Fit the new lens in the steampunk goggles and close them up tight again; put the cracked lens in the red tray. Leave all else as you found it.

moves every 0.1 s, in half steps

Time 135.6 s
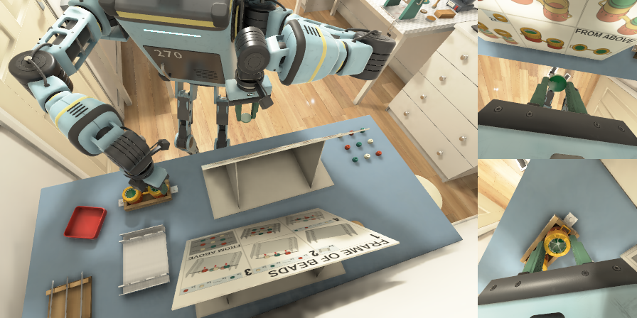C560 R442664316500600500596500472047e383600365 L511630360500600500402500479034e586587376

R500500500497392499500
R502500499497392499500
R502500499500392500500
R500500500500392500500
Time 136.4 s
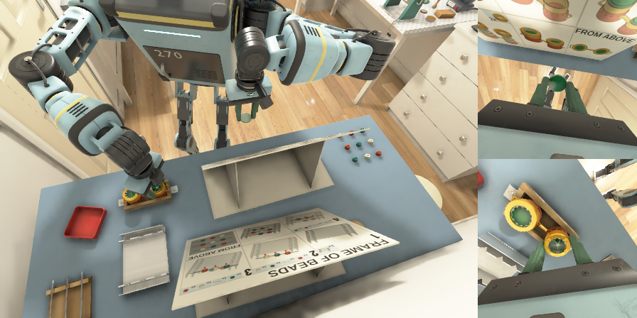C560 R442664316500600500520500598047e383600365 L511630360500600500402500479034e586587376

R500500500500392500500
R499500498498392501500
R499500498498392501500
R500500500498392501500
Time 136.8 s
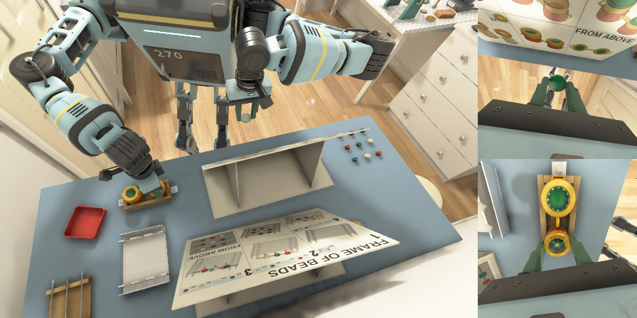C560 R442663316500600500441500581047e383601365 L511630360500600500402500479034e586587376

R500500500500390500500
R500500500499392498500
R500500500499402498500
R500500500500420500510
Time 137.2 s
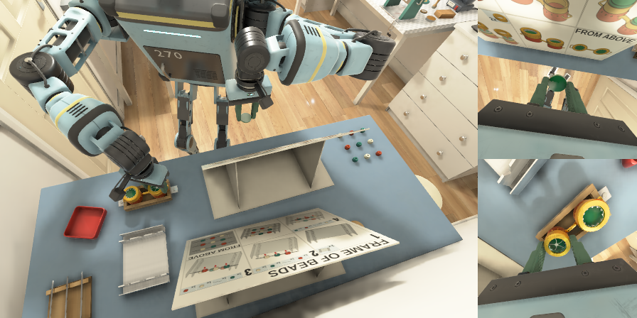C560 R442663316500600500401500517048e383601365 L511630360500600500402500479034e586587376

R500500500500452500508
hold
hold
R500500500500504500500
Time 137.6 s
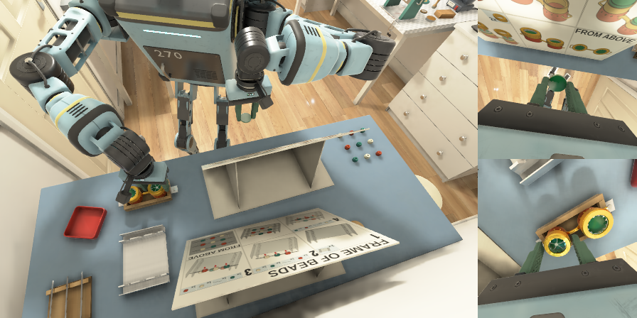C560 R442663316500600500400500503055e383601365 L511630360500600500402500479034e586587376

R500500500500524500500
R500500500500548500500
R500500500500574500500
R500500500500596500500
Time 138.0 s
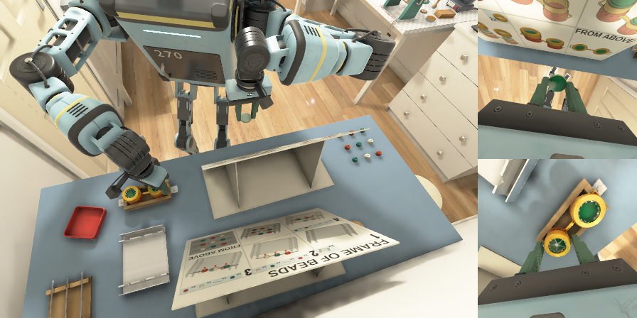C560 R442663316500600500411500546055e383601365 L511630360500600500402500479034e586587376

R500500500502606499500e500492500
R500500500502608499500
R500500500500608500500
R500500500500608500500
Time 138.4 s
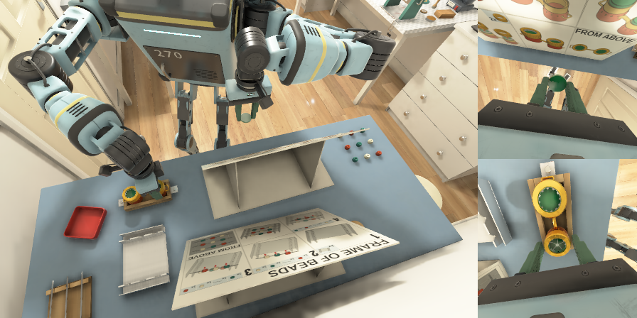C560 R442664316500600500474500596055e383600365 L511630360500600500402500479034e586587376

R500500500502608499500
R500500500502608499500
R500500500501606502500
R500500500501606502500
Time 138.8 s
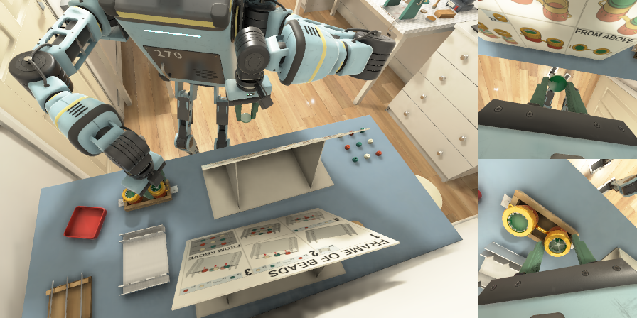C560 R442663316500600500553500585055e383600365 L511630360500600500402500479034e586587376

R502500499500608500500
R500500500500608500500
R500500500502608499500
R500500500502608499500e500492500
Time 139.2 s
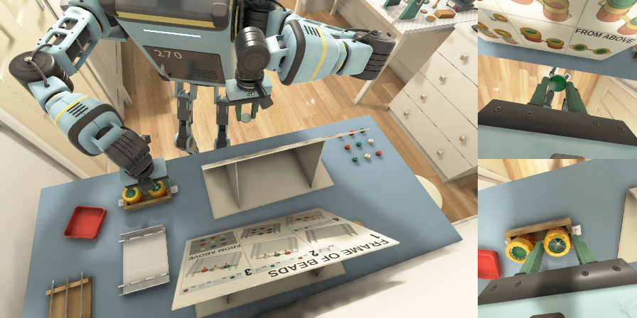C560 R442663316500600500598500518055e383601365 L511630360500600500402500479034e586587376

R500500500500608500500
R500498500500606500500
R500500500502606499500
R500500500502608499500
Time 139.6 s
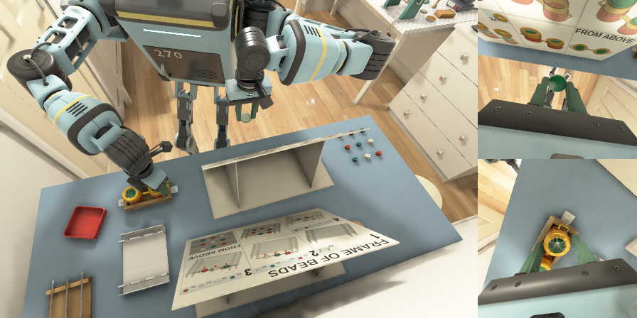C560 R442663316501600500580499441055e383599365 L511630360500600500402500479034e586587376

R500500500501608502500
R500500500501604502500
R500500500502584499500
R498502501502560499500
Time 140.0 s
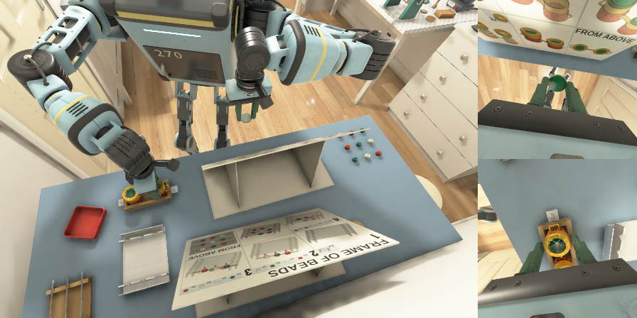C560 R442663316500600500523500403055e383599365 L511630360500600500402500479034e586587376

R498500501500532500500
R500500500500510500500
hold
R500500500500500500489
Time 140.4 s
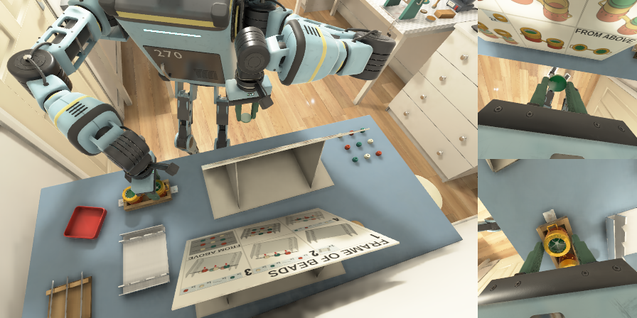C560 R442663316500600500514500401055e383599365 L511630360500600500402500479034e586587376

R500500500
hold
hold
R500500500500498500500
R500500500500490500500
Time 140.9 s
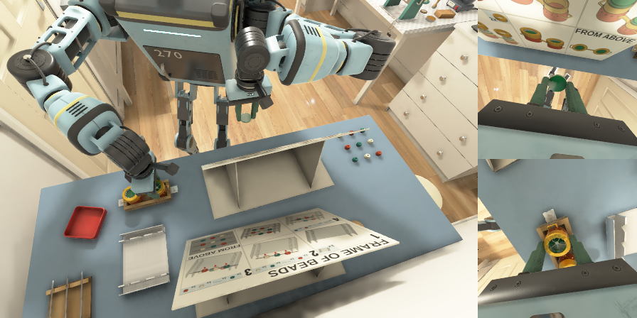C560 R442663316500600500515500401047e383599365 L511630360500600500402500479034e586587376

R500500500500476500500
R500500500500440500500
R500500500498408501500
R500500500498394501500
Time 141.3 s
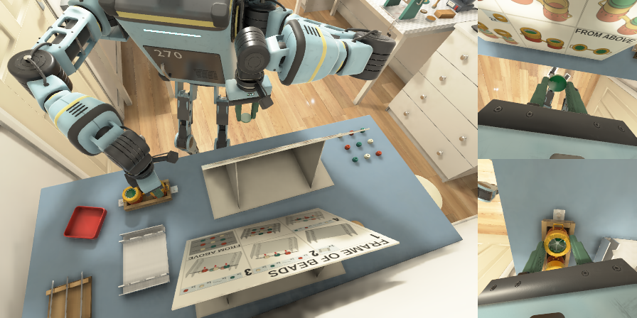C560 R442663316500600500563500422047e383600365 L511630360500600500402500479034e586587376

R500500500500392500500
R500500500500392500500
R502500499497392499500
R500500500497392499500
